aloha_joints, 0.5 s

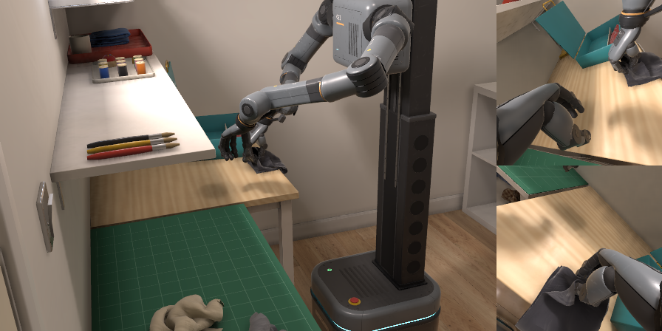R joints 19 43 -66 112 10 -70 71, 437 -98 817, -20 -3 -98, 98 5 -20, 0, tips 18 45 120, 25 59 124, 6 57 124, -13 54 121. L joints 50 58 -70 104 75 -38 -9, 562 102 920, -1 -1 -100, -48 88 0, 35, tips 17 -21 124, 26 -72 125, 6 -72 125, -15 -73 121. Torso joints 757. Base. Camera 970 1757 1581, -24 -90 -38, -96 28 -6
[0.871, 1.011, -1.214, 1.807, 1.313, -0.671, -0.149, 0.36, 0.017, -0.021, 0.124, 0.026, -0.072, 0.125, 0.006, -0.072, 0.125, -0.015, -0.073, 0.121, 0.337, 0.756, -1.145, 1.950, 0.173, -1.229, 1.233, 0.00, 0.018, 0.045, 0.120, 0.025, 0.059, 0.124, 0.006, 0.057, 0.124, -0.013, 0.054, 0.121, 0.757, 0.000, 0.000, 0.000]

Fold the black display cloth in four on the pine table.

[0.871, 1.011, -1.214, 1.807, 1.313, -0.671, -0.149, 0.36, 0.016, -0.021, 0.124, 0.026, -0.072, 0.125, 0.006, -0.072, 0.125, -0.015, -0.073, 0.121, 0.345, 0.738, -1.147, 1.904, 0.175, -1.203, 1.227, 0.00, 0.019, 0.054, 0.117, 0.024, 0.048, 0.120, 0.006, 0.053, 0.122, -0.013, 0.054, 0.121, 0.757, 0.000, 0.000, 0.000]
